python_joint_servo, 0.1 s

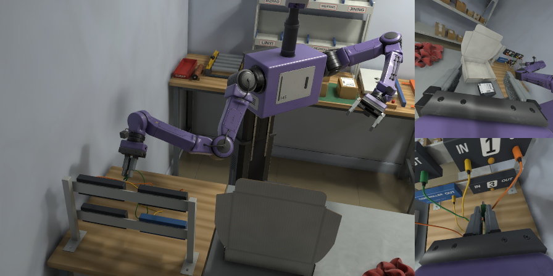R joints 35 31 -78 98 -44 124 -110, 144 -794 213, 51 -49 -71, -70 -72 -1, 13. L joints 139 61 38 129 30 -18 97, 460 53 397, 31 -92 -25, -87 -38 32, 94. Torso joints 831. Base. Camera 1415 -1247 1222, -72 45 -53, 51 86 4
right.servo_j([0.618, 0.537, -1.365, 1.710, -0.761, 2.162, -1.923])
right.gripper.move(0.013)
left.servo_j([2.423, 1.064, 0.665, 2.248, 0.522, -0.316, 1.689])
left.gripper.move(0.094)
torso.move(0.831)
base.move(0.000, 0.000, 0.000)

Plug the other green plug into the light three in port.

right.servo_j([0.712, 0.555, -1.350, 1.508, -0.691, 1.890, -1.857])
right.gripper.move(0.000)
left.servo_j([2.421, 1.064, 0.666, 2.247, 0.522, -0.316, 1.689])
